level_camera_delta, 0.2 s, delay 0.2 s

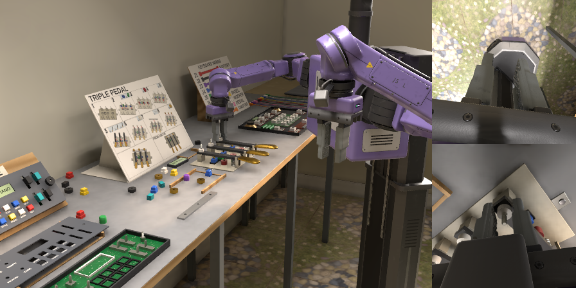R 13 546 1852, 0 100 0, 82 0 57, 23. L 235 332 1004, 0 100 0, -76 0 65, 27. Base. Camera 597, 0 30 96, 100 0 0

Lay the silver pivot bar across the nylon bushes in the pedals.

R499473489500501500513 B500500500
